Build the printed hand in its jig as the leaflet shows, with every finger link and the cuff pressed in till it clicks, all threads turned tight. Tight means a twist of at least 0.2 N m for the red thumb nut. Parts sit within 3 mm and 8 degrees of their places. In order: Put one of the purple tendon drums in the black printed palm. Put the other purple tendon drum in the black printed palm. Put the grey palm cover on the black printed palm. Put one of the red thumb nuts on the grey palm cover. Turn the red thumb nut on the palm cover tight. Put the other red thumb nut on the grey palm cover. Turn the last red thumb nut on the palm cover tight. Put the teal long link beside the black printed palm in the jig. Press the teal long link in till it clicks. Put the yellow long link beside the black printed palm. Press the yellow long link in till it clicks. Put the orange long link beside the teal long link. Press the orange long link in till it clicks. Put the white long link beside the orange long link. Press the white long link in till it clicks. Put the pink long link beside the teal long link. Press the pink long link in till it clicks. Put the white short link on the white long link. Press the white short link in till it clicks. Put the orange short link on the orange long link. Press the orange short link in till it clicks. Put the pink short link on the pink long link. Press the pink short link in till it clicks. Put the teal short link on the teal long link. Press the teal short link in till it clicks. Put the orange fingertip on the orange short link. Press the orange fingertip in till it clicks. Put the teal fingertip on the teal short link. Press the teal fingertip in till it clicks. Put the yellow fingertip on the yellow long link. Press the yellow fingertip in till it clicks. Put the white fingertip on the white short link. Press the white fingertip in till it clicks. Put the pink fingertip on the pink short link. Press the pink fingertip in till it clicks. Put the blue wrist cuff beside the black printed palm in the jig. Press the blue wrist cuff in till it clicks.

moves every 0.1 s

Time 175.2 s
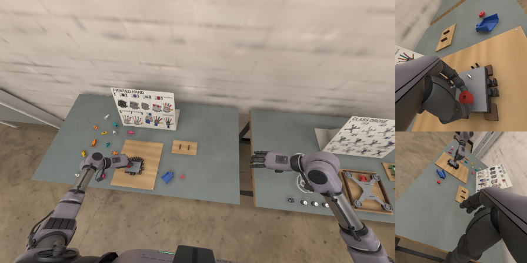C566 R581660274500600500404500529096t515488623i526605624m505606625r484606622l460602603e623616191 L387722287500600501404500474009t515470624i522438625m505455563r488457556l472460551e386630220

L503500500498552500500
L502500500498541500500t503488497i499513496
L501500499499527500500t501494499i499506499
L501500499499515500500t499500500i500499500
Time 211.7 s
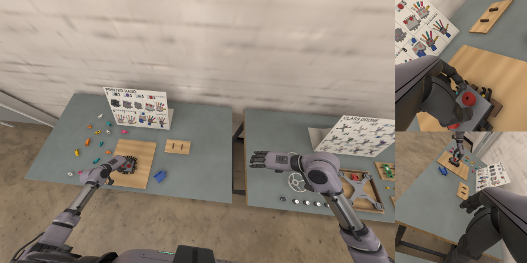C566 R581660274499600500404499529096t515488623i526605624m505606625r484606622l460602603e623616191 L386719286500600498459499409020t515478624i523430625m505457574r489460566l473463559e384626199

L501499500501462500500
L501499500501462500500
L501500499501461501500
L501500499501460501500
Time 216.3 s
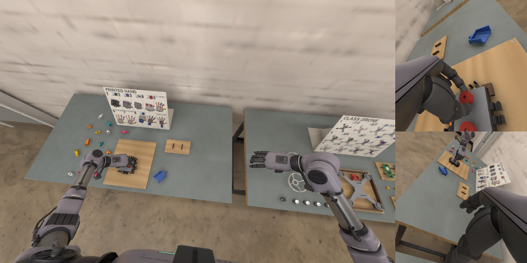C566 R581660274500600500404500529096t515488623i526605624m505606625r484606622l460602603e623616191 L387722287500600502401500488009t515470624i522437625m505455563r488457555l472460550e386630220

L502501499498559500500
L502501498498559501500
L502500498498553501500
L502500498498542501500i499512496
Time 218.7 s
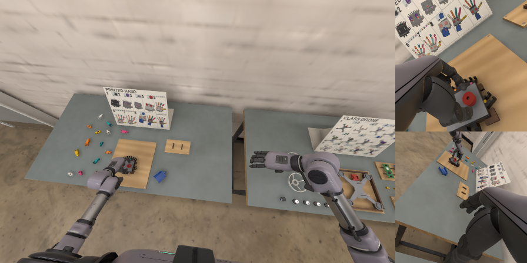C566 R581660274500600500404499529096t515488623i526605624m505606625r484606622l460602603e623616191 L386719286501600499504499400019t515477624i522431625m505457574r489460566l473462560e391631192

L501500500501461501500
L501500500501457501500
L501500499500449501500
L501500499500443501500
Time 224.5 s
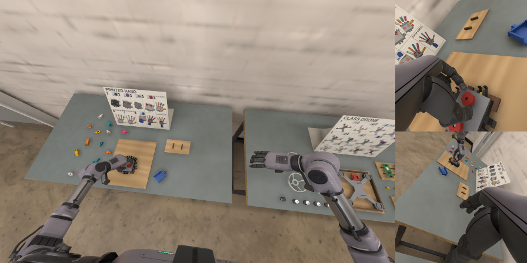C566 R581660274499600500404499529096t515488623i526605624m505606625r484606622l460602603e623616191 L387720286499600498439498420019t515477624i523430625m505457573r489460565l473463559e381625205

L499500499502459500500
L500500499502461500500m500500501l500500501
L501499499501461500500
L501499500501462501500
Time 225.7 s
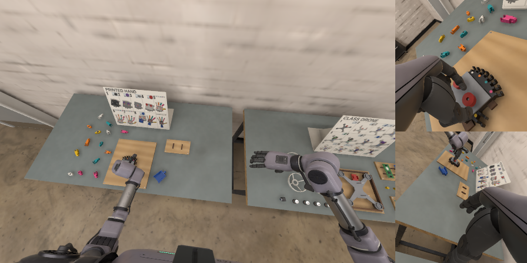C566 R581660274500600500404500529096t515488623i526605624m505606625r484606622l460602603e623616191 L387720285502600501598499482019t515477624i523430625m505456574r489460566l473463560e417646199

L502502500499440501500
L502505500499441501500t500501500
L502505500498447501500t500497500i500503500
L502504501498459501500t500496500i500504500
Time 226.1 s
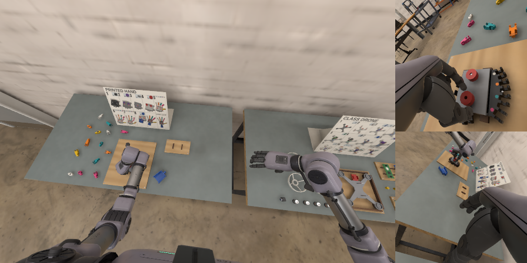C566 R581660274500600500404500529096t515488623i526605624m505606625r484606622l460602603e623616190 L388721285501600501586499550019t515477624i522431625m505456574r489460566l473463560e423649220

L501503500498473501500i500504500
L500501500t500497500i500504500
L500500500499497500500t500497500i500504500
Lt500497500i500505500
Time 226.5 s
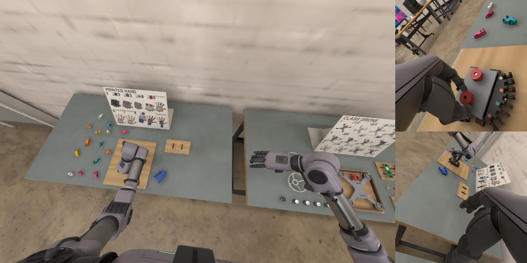C566 R581660274500600500404500529096t515488623i526605624m505606625r484606622l460602603e623616191 L388722285500600500572500570012t515473624i522435626m505456574r489460566l473463560e424649227

L500500500500500500500t500498500i500503499
Lt501494499i500507498m500500498r500500498l500499498
L500500500t501489497i499511496m500500497r500500497l500500497
Lt501488497i499511496m500500497
Lt501487497i499513496m500500497r500500497l500500498
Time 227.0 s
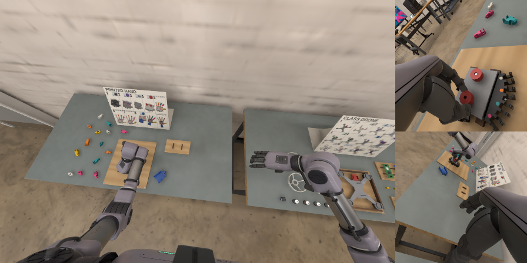C566 R581660274500600500404500529096t515488623i526605624m505606625r484606622l460602603e623616191 L388722285500600500572500570010t515472624i522437625m505456571r489460563l473463557e424649227

L499500500500508500500m500500497r500500497l500500498
L499500500500521500500t502488497m500500497l500500498
L499500499500536500500m500500497r500500497l500500498
L498500500501549500500
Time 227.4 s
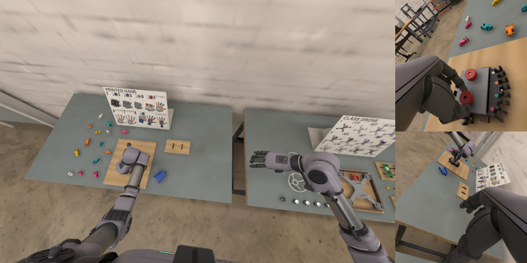C566 R581660274500600500404500529096t515488623i526605624m505606625r484606622l460602603e623616191 L387722285500600499592500539010t514471624i522437625m505456568r489460560l473462555e424649220

L498500500501556500500t502487496i499514495m500500497r500499497l500499498
L498500500501559500500m500500497l500499498
L498500501501559500500m500500497r500499498l500499498
L498500501501558500500m500499498r500499498l500499498
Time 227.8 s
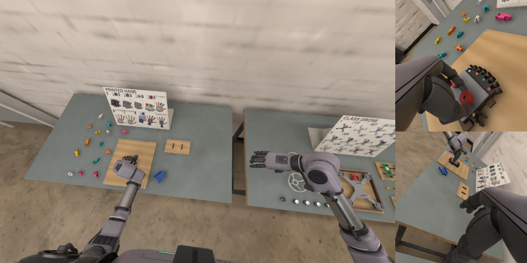C566 R581660274499600500404499529096t515488623i526605624m505606625r484606622l460602603e623616191 L387722285500600499594500466010t514471624i522437625m505456565r488459557l473461553e417647200

L499500501501558500500
L500500501501559499500
L500500501501553499500
L500500502501545499500
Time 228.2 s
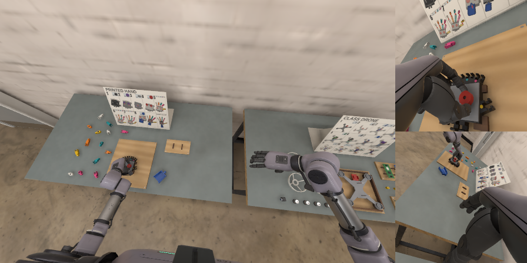C566 R581660274499600500404499529096t515488623i526605624m505606625r484606622l460602603e623616191 L386722286499600500532500405010t514471624i522437625m505455563r488458556l472461551e403638191

L500500502501539499500
L500499502500537499500
L500500501500537500500
L500500501500537500500
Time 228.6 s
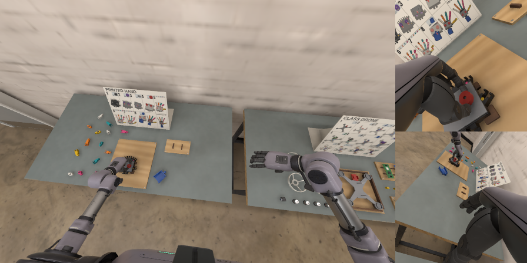C566 R581660274500600500404499529096t515488623i526605624m505606625r484606622l460602603e623616191 L386722286499600501478500402010t514471624i522437625m505455563r488458556l472461551e392632194

L500500501499537499500
L501500501499540499500
L501499501499541499500
L502500501499546499500
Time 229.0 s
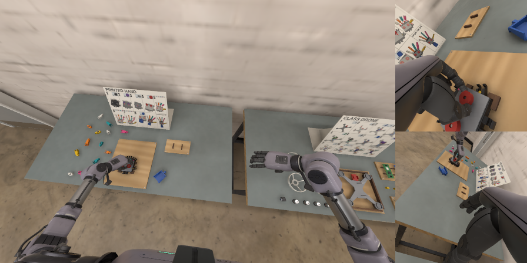C566 R581660274500600500404500529096t515488623i526605624m505606625r484606622l460602603e623616191 L387722287499600501428500431010t515471624i522437625m505455563r488458556l472461551e383627206

L502500501499552499500
L502500501499556499500
L502500500499559500500
L503500499498560500500
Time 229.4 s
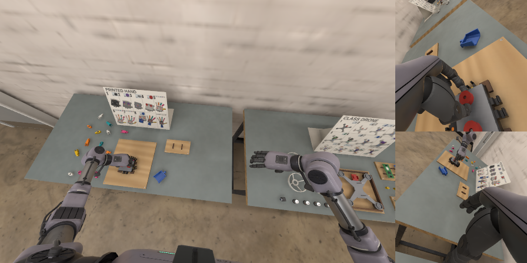C566 R581660274500600500404500529096t515488623i526605624m505606625r484606622l460602603e623616191 L387723287500600502400500493010t515471624i522437625m505455563r488458556l472461551e389632225

L503500499498560500500
L502499499498553501500
L502499499498543501500
L501500499498529501500t501493498i499507498
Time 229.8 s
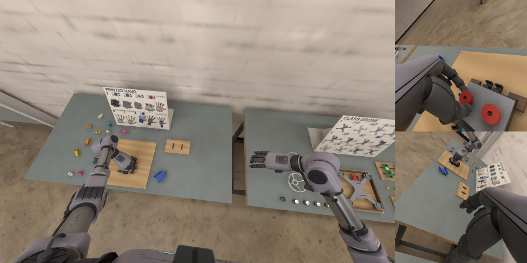C566 R581660274500600500404500529096t515488623i526605624m505606625r484606622l460602603e623616191 L388722287501600502426500568010t515471624i522437625m505455563r488458556l472461551e402636242

L501500499498516501500t499500500i500501500
L500499499499507501500t500501500i500499500
L500497500499502501500
L500496500499494501500t500501500i500499500
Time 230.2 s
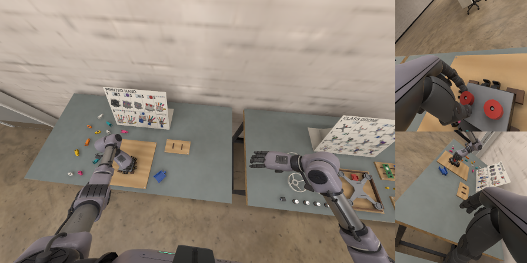C566 R581660274500600500404500529096t515488623i526605624m505606625r484606622l460602603e623616191 L389722287500600500433500574013t515473624i522435625m505455563r488458556l472461551e405637244

L500495501499481500500i500499500
L498495500500465500500t500504500i500496500
L497495501500451500500i500497500
L497497500500443500500i500497500m500501503r500501503l500501502
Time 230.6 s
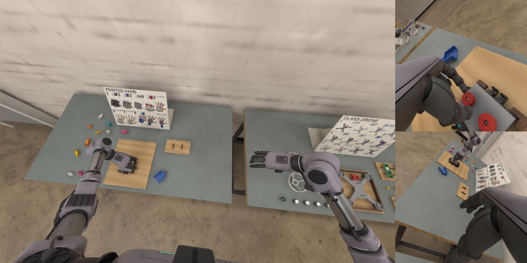C566 R581660274499600500404499529096t515488623i526605624m505606625r484606622l460602603e623616191 L388720287499600500404499529018t515477624i522432625m505455563r488458556l472461551e396635235

L498498501501440499500i500498500m500500506r500501505l500501505
L498499500501440499500m500500506r500500506l500501505
L498499499501440499500m500500506r500501506l500501505
L499499499501443499500i500499500m500501505r500501505l500501504
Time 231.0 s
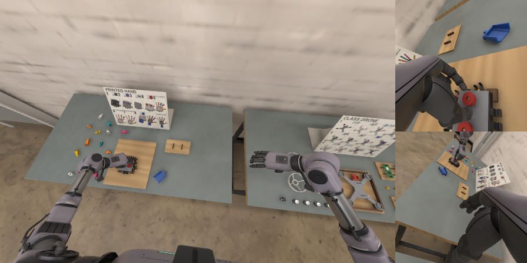C566 R581660274499600500404499529096t515488623i526605624m505606625r484606622l460602603e623616191 L387720287499600499416498446019t515477624i522431625m505456571r489459563l473462557e383628214

L499500498502451499500m500501504r500501504
L499500499502455500500
L499500499501458500500
L500500499502460500500
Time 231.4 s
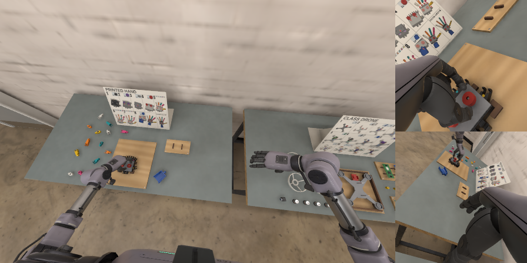C566 R581660274500600500404499529096t515488623i526605624m505606625r484606622l460602603e623616191 L386720287500600498464498407019t515477624i523430625m505457574r489460566l473463559e384626199

L500500499502461500500
L501500499501461500500
L501500499501461501500
L501500499501460501500
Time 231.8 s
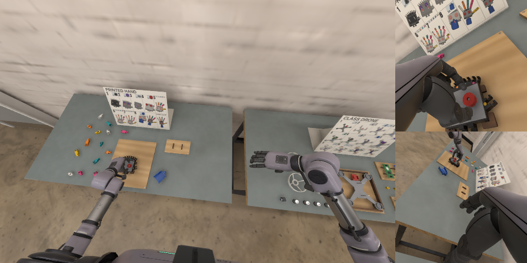C566 R581660274500600500404499529096t515488623i526605624m505606625r484606622l460602603e623616191 L386719286501600499512499401019t515477624i523430625m505457574r489460566l473463559e395633191

L501501499501456501500
L500501499500448501500
L501501499500443501500
L501500499500441501500
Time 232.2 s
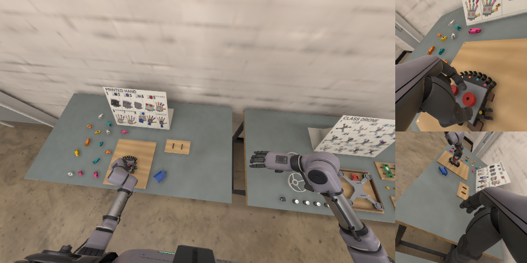C566 R581660274500600500404500529096t515488623i526605624m505606625r484606622l460602603e623616191 L386720285501600500581499442019t515477624i523430625m505457574r489460566l473463559e409642192

L502500499500439502500
L502500500499441502500
L503502500499441501500
L503505500499440500500
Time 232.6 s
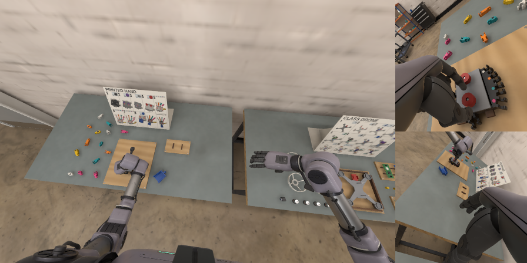C566 R581660274500600500404500529096t515488623i526605624m505606625r484606622l460602603e623616191 L387721285501600501597499523019t515477624i523430625m505457574r489460566l473463559e422649209

L503506500499446500500t501497500i500503500
L502504501498457501500t500496500i499504500
L500502500498473501500i499504500
L500501500t500497500i500505500
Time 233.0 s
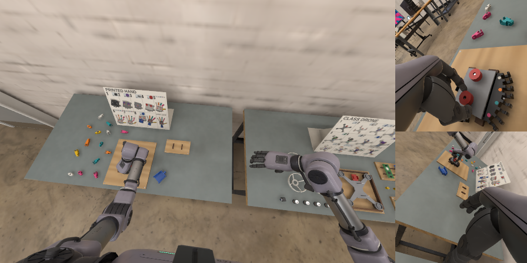C566 R581660274500600500404500529096t515488623i526605624m505606625r484606622l460602603e623616190 L388722285500600501572500569014t515474624i522434625m505457574r489460566l473463559e424649226

L500501499499497500500t500497500i500505500
Lt500502500i499505500
Lt500499500i500502499
L500500500t501493499i500507498m500500499r500500499l500499499
Lt501488497i499511496m500500497r500500497l500500497
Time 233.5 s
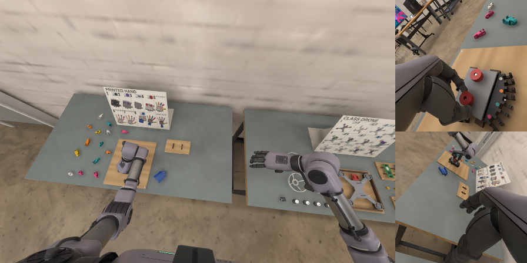C566 R581660274500600500404500529096t515488623i526605624m505606625r484606622l460602603e623616191 L388722285500600500572500570012t515473624i522437625m505457574r489460566l473463559e424649227

Lt501491498i499509497
Lt501491498i499511497m500500497r500500497l500500498
L500500500500508500500m500500497r500500497l500500498
L500500500500521500500t502490498m500500497l500500498
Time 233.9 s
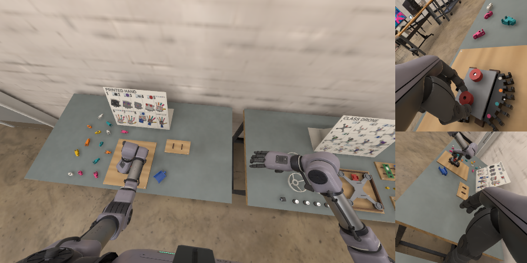C566 R581660274500600500404499529096t515488623i526605624m505606625r484606622l460602603e623616191 L388722285500600500574500567010t514472624i522437625m505457570r489460562l473462556e424649226

L499500500501536500500m500500497r500500497l500500498
L498500500501548500500t502489498i499512496m500500497r500499497l500499498
L498500500500556500500t502488497i499513495m500500497l500499498
L498500501500558500500t502487497i499514495m500500497r500499497l500499498
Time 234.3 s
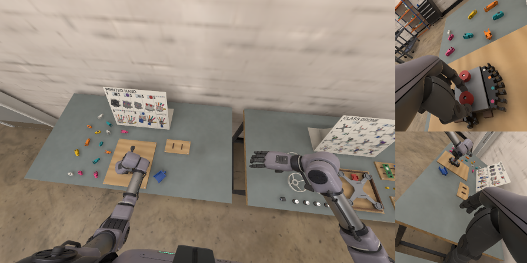C566 R581660274500600500404499529096t515488623i526605624m505606625r484606622l460602603e623616191 L387722285500600499600500509010t515472624i522438625m505457566r488459558l473462553e422649210

L498500501501558500500t501487496r500499498l500499498
L498500501501558500500m500499498
L499500502501551500500r500499499l500499499
L499500502501542499500
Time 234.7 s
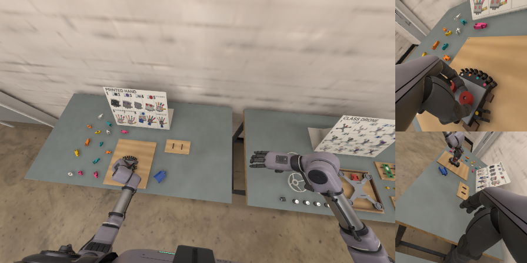C566 R581660274499600500404499529096t515488623i526605624m505606625r484606622l460602603e623616191 L386722286499600499580500440010t514471624i522438625m505456564r488458556l472461552e412643194

L500500501501526499500
hold
hold
L500500500501500499500
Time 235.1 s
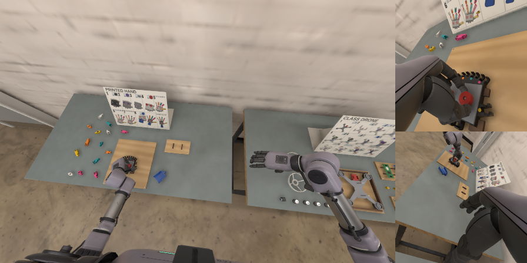C566 R581660274500600500404499529096t515488623i526605624m505606625r484606622l460602603e623616191 L386722286499600500558500418010t514472624i522438625m505456563r488457556l472460551e407641192

hold
hold
L500500500500501500500
L500500500500510500500t504477492i498522490r500500501
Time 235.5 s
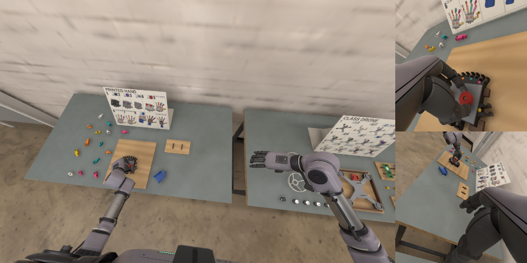C566 R581660274500600500404500529096t515488623i526605624m505606625r484606622l460602603e623616191 L386722286500600501557500418010t514472624i522438625m505456563r488457556l472460551e407640191

L500500501500519500500t506465485i497534482
L500500501500527500500t506463483i497536479
L500499501500532500500t507462483i497536479
L500499501500534500500t509462482r500500499l500499500
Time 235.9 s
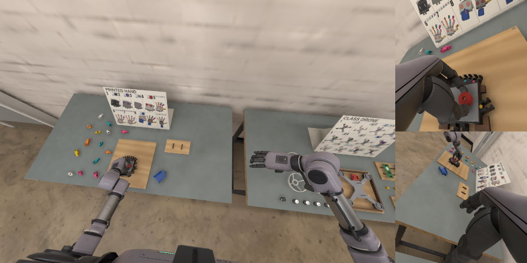C566 R581660274500600500404499529096t515488623i526605624m505606625r484606622l460602603e623616191 L387723286500600500524500403008t511470623i522439625m505456563r488457557l472460551e400637191

L500500501499534500500m500499499
L500500501499534500500
L500499501500535499500
L500500500500534499500
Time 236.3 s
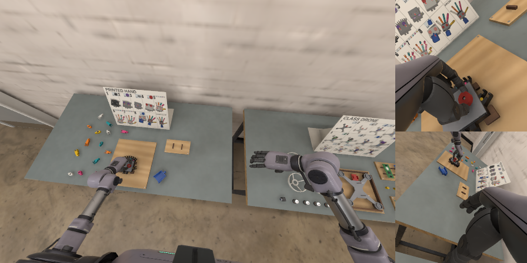C566 R581660274500600500404499529096t515488623i526605624m505606625r484606622l460602603e623616191 L387723287500600500475500403008t511470623i522439625m505455562r488457556l472460551e389631196

L500500500499534500500
L501499500499535500500
L501499500499536499500
L501499500499536499500
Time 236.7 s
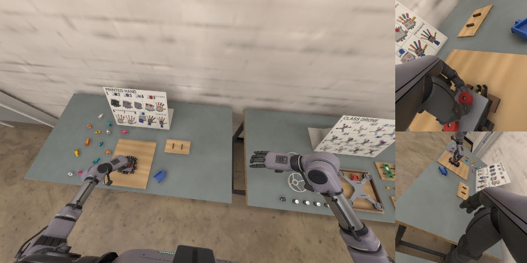C566 R581660274500600500404500529096t515488623i526605624m505606625r484606622l460602603e623616191 L387723287499600501432500427008t513470624i522439625m505455562r488457556l472460551e383627206

L501499500499534499500
L501499500499530499500
L501499500499525499500
L501500499499516500500
